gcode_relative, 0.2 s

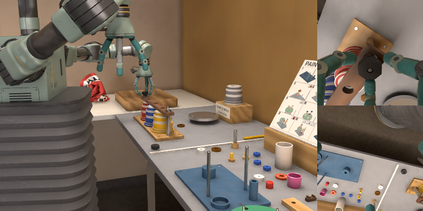R 342 -170 370, 0 0 -100, 0 100 0, 142, tips 0 -82 147, 71 41 147, -71 41 147. L 408 653 151, 0 0 -100, 21 98 0, 45, tips 0 30 147, 27 -15 147, -26 -15 147. Base. Camera 414 -1198 473, 4 98 -21, 100 -4 -2

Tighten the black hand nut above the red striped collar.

T2 G91 G1 X-0.3 Y-0.1 Z0.4 A0.0 B0.1 C23.5 S45.4
